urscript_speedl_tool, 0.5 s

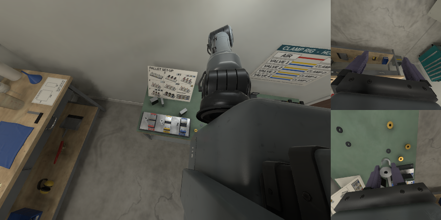R 327 813 252, 0 100 1, -16 1 -99, 31. L -247 693 -442, -39 91 -15, -3 -18 -98, 94. Base. Head -80 69. Camera 997, 0 93 36, 100 0 0

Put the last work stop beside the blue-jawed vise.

speedl(in_tool([-0.255, 0.073, -0.051, 0.00, 0.00, 0.00]), a=5) # right
rq_move(254) # right
speedl(in_tool([0.000, 0.000, 0.000, 0.00, 0.00, 0.00]), a=5) # left
rq_move(0) # left
set_base([0.000, 0.000, 0.000])
set_head([0.00, 0.00])
